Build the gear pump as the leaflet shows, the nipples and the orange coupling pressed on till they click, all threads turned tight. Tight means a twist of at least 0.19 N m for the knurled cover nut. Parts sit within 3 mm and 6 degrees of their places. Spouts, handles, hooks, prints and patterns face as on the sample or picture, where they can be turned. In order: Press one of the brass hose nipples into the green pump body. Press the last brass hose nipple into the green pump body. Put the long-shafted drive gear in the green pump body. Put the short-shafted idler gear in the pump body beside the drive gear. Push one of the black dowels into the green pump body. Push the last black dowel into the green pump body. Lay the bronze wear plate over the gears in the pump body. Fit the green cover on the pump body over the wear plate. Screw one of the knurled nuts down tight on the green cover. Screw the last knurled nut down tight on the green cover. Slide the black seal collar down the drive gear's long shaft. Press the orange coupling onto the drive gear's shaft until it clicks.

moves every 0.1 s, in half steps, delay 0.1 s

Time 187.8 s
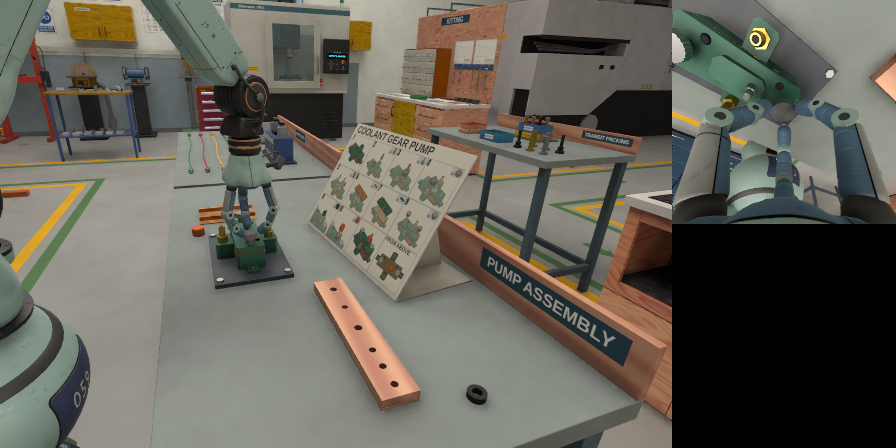C521 R459578432500600500551500414032t500475647i521512646m479512646e421453383

R500500500502382501500
R500500500502382501500
R500500500500378500500
R500502500500380500500
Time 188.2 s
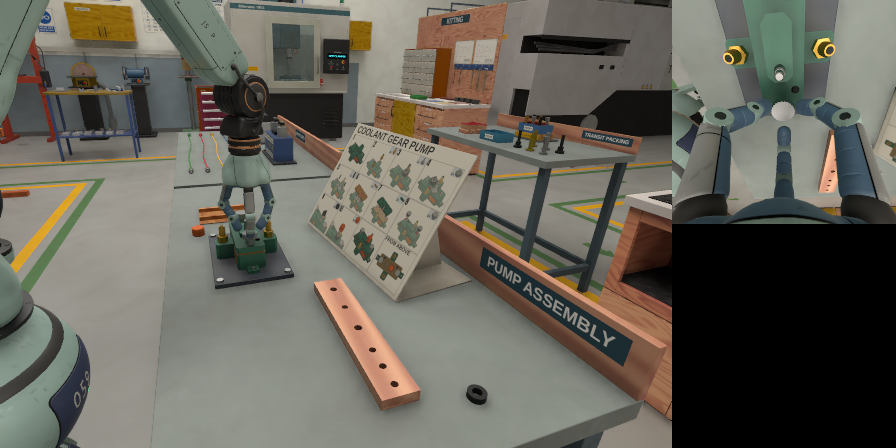C521 R459578432500600500600500498033t500475647i521512647m479513647e421453383

R500502500500382500500
R500500500500382500500
R500500500500382500500
R500500500500382500500
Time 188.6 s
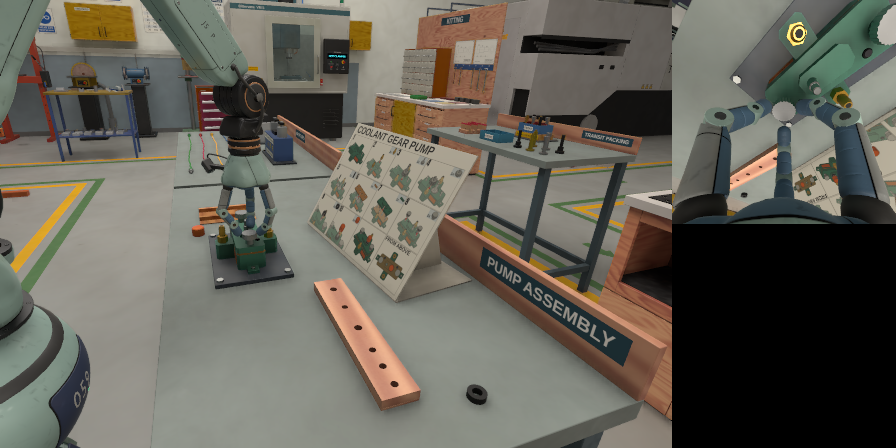C521 R459578432500600500565500576033t500475647i521512647m479513647e421453383

R500500500500380500500
R500500500500380500500
R500500500500382500500
R500500500500380500500
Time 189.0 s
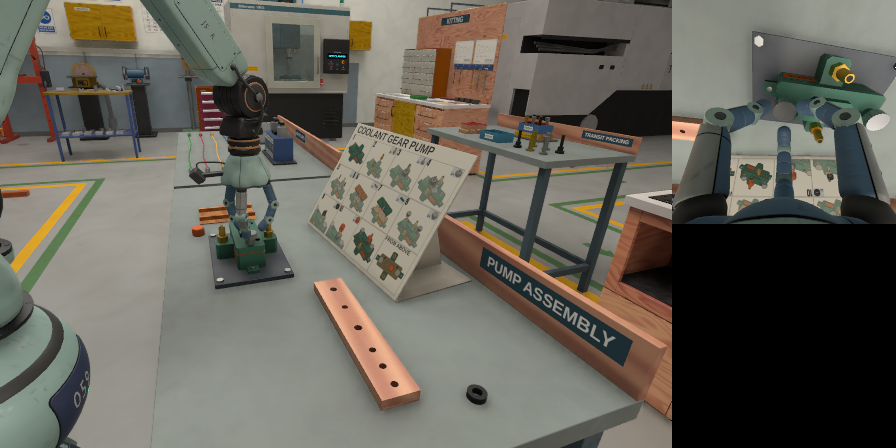C521 R459578432500600500480500598033t500475647i521512647m479513647e421453383

R500500500500382500500
R500500500500380500500
R500500500500380500500
R500500500500380500500
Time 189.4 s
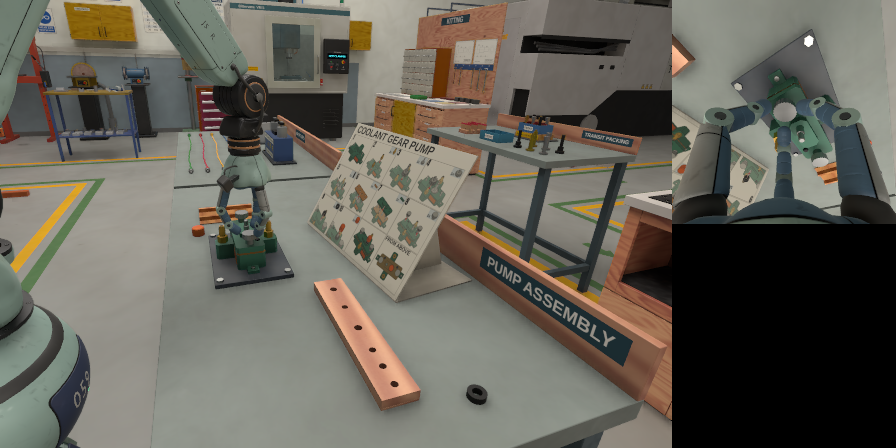C521 R459578432500600501418500557033t500475647i521512647m479513647e421453383

R500500500500380500500
R500502500500380500500
R500506500500382500500
R500508500500386500500
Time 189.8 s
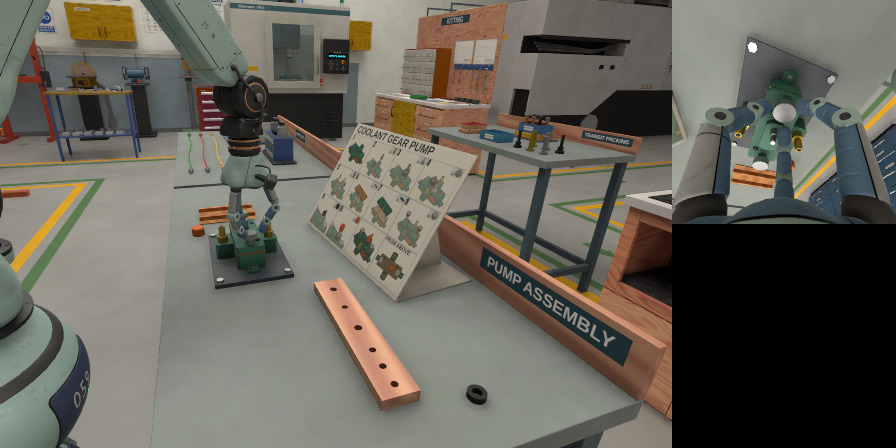C521 R459578432500600500408500461033t500475647i521512647m479513647e421453384

R500506500500428500500
hold
hold
hold
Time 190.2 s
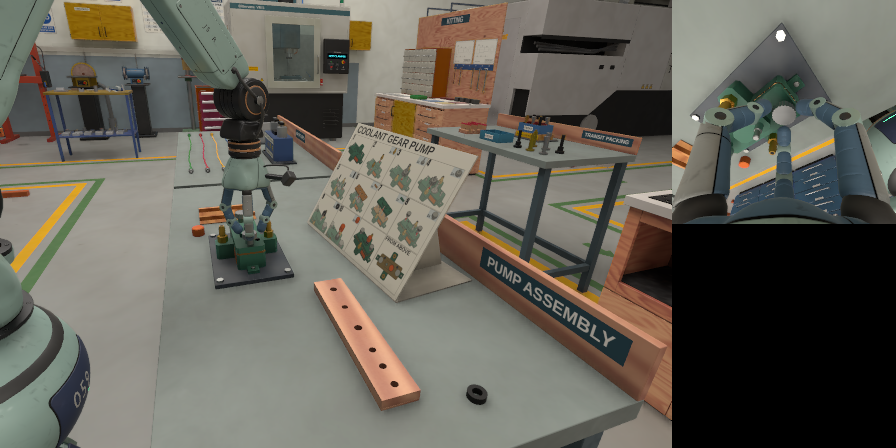C521 R459579432500600500425500434033t500475647i521512647m479513647e422454384

R500500500500504500500t500506500i496498500m504497500
R500502500500516500500
R500502500500556500500t500506500i496498500m505497500
R501500498500596500500t500504500i496497500m501500500
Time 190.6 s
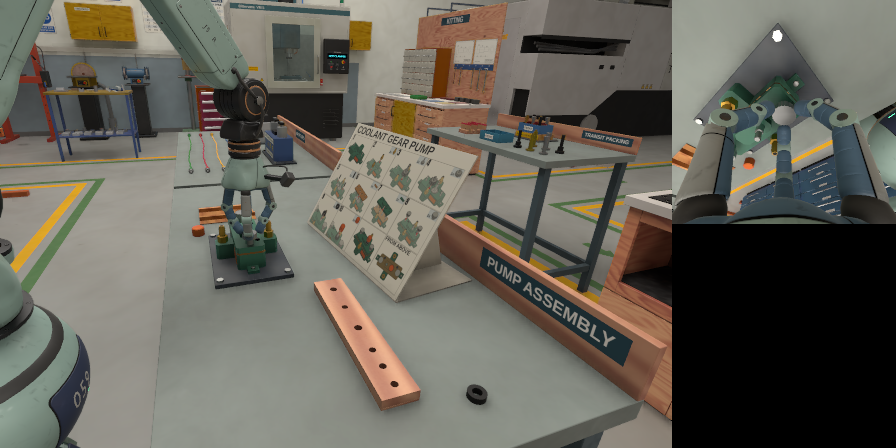C521 R459579432500600500418500442027t500480647i519511647m481511647e422454384

R501500498500616500500t500504498i497498498m504497498
R500502500500620500500t500509496i491495495m510493495
R500502500500622500500t500513494i485492492m516489491
R500500500500620500500t500514493i483491491m517489490
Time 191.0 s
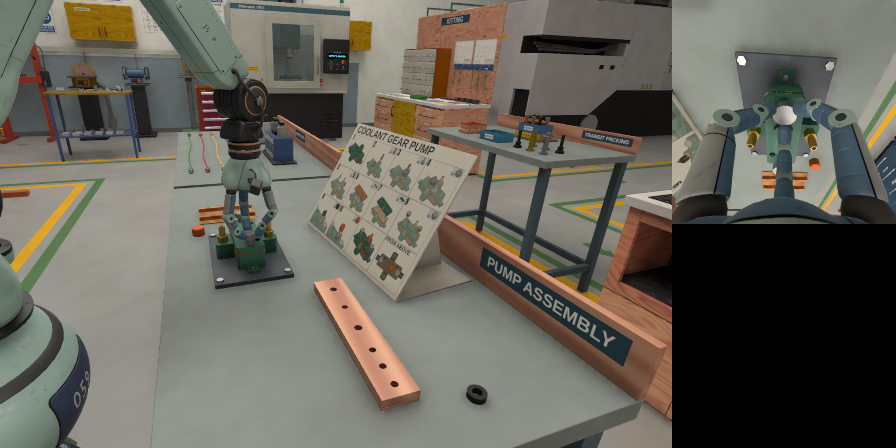C521 R459579432500600501403500524024t500481647i518510646m482511647e422454384

R500500500500618500500t500511495i485493493m514491493
R500504500499620502500t500505498i493497497m506496498
R502504501499618502500t500502499i492497497m507496497
R502504501498618499500t500503498i491496496m508495496
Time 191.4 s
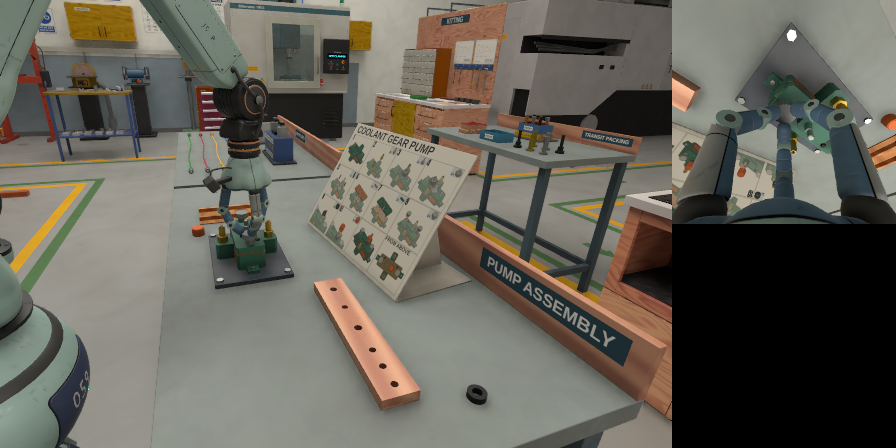C521 R459579432500600501467499594016t500487644i516508645m485509645e422453384

R502506501498622499500t500504498i490496495m509494495
R502506501500622500500t500505498i488495495m510494495
R502504501500622500500t500506497i487495494m511494494
R502504501500620500500t500507497m512493494
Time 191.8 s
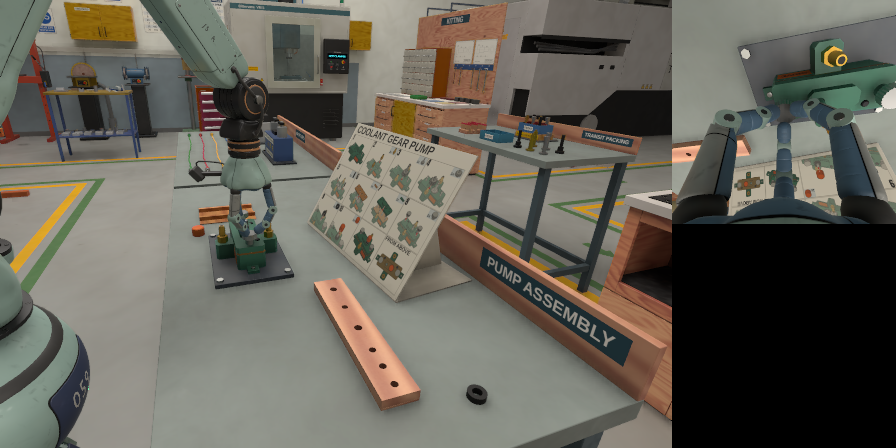C521 R459579432500600500553500585016t500486645i516507645m486508645e422453384

R502506501500620500500t500508496i485494492m513493493
R502504501500618500500
R502504501500620500500
R502504501498622499500
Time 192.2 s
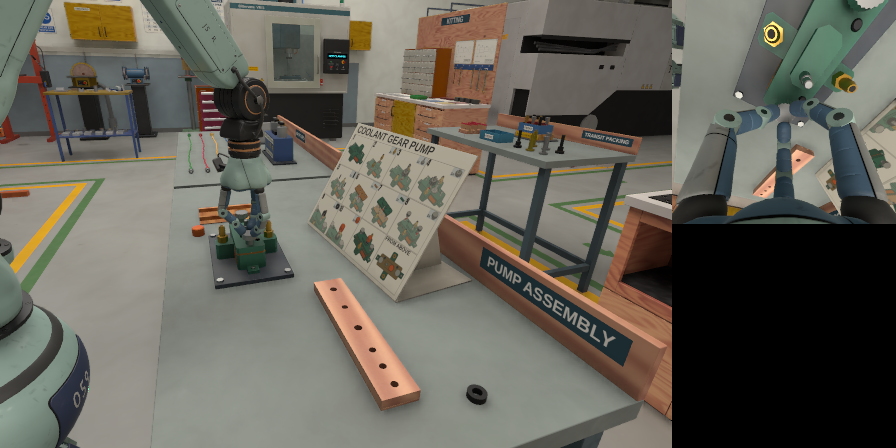C521 R458579432500600501599500511016t500486645i516506645m486508645e422453384

R502504501498620499500
R504504499501620498500
R504504499501620498500
R502504501498620499500
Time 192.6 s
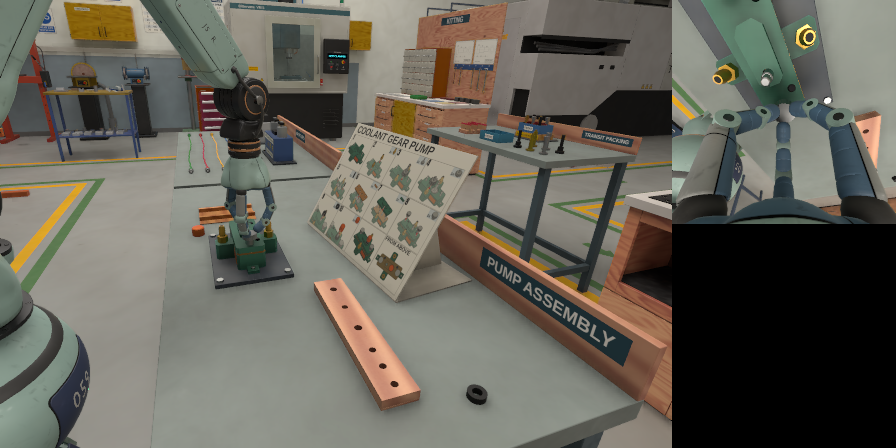C521 R458579432500600501570501429016t500486645i516506645m485507645e422453384

R502504501498620499500
R502504499498620499500
R502504499499620498500
R502504499498614499500
